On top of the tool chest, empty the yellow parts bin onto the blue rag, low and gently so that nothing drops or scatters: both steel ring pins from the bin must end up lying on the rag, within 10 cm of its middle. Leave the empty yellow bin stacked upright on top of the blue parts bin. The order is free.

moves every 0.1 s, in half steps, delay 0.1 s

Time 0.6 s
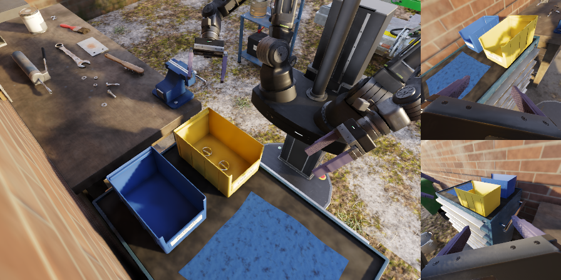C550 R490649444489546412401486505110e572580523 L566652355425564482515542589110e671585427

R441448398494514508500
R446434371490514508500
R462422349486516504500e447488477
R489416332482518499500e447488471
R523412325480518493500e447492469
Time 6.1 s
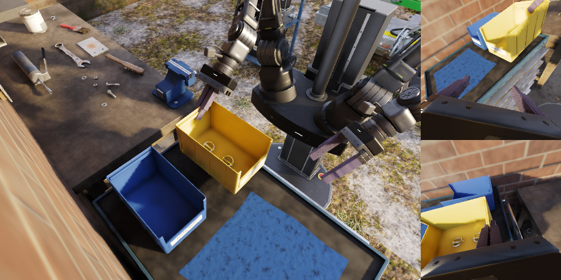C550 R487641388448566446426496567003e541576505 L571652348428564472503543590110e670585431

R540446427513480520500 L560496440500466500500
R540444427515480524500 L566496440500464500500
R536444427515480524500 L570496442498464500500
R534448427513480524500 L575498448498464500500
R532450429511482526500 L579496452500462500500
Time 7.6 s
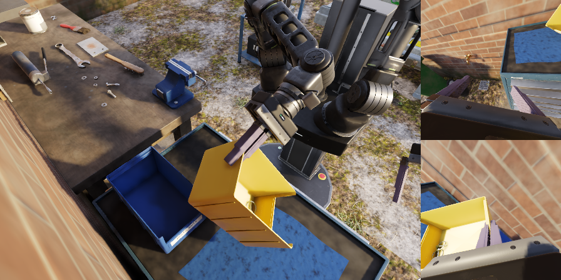C550 R507612325431540439441420514003e536587451 L625651318474562426433543560110e649580448

R516498422505484532500
R520502423503484532500
R522508429503484534500
R526512437503486534500
R533514451501488532500
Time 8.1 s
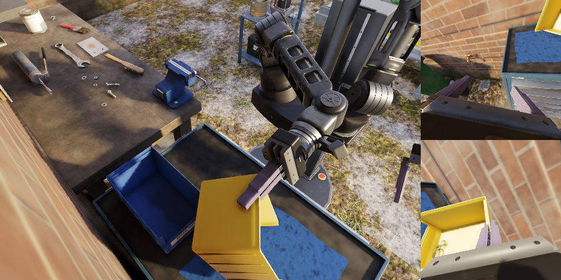C550 R513613302431520431469405504003e543599434 L626651318474562426433543560110e649580448

R537516463501490532500
R539514479501492528500
R544508493501494524500
R540504503501496522500
R536502503501498520500
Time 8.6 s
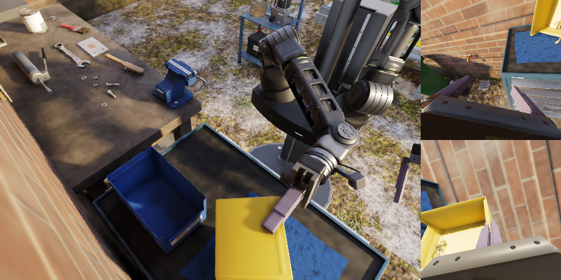C550 R524618294433503426495400501003e550605427 L626651318474562426433543560110e649580448

R530498503501500518500
R528496503500500516500
R526494503500500516500
R526496503500500516500
R526496503498500516500
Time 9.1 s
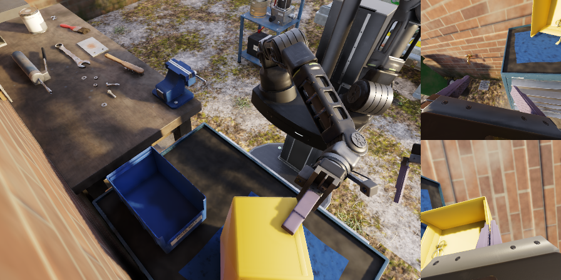C550 R532618294434493425510401500003e555607426 L626651318474562426433543560110e649580448

R524496503498500514500
R526496503500498514500
R526498503500500516500
R524498503498500516500
R526500503498500514500
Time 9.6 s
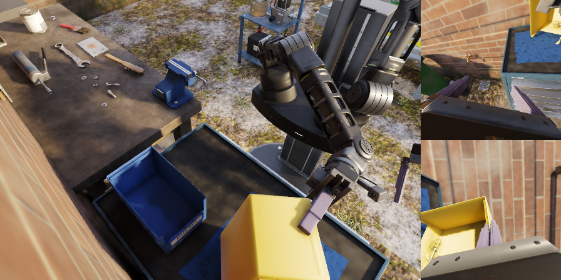C550 R539618294435485425523403499003e559609424 L626651318474562426433543560110e649580448

R524500503500500514500
R524500503498500516500
R524500503498500516500
R524504503500500516500
R522504503500500516500
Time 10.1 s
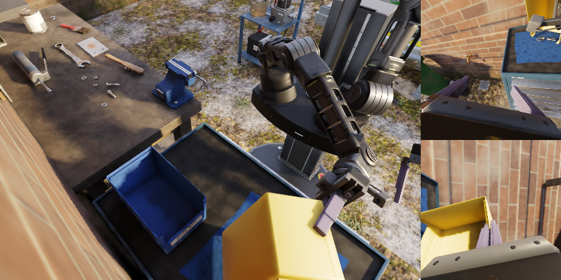C550 R547620294438476425537407499003e564612423 L626651318474562426433543560110e649580448

R522504503498500514500
R520502503498500514500
R516502504500500512500
R508500504
hold
